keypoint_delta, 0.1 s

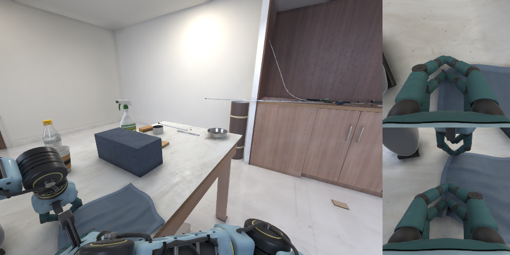R -253 357 228, -66 58 48, 59 0 81, 0, tips 19 -2 132, 19 8 132, -19 9 132, -19 -8 132. L -379 361 351, -34 86 37, 73 -1 68, 0, tips 19 4 131, 19 -5 133, -19 -7 132, -19 10 132. Camera 1191, 0 29 96, 100 0 0

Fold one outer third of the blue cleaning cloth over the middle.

R488500489496499494495499495t500526483i500462472m500462473r500537473 L486500487503500502496500496t500476484i500540469m500538471r500462473
